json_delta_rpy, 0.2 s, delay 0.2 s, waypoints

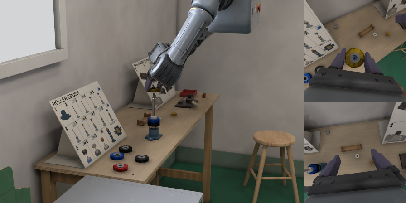R 401 -279 236, 60 5 -80, 9 -100 0, 94. L 364 1 247, 46 -39 -80, -66 -75 -1, 56. Base. Camera -328 1934 709, 33 -91 -25, -94 -34 0

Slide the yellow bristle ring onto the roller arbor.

{"right": {"position": {"x": -0.1, "y": 0.4, "z": -0.1}}, "left": {"position": {"x": -0.2, "y": -0.4, "z": -0.6}, "rotation": {"roll": -0.2, "pitch": 0.1, "yaw": 0.6}, "grip": 0.48}, "base": {"forward": 0.0, "left": 0.1, "turn_left": 0.0}}
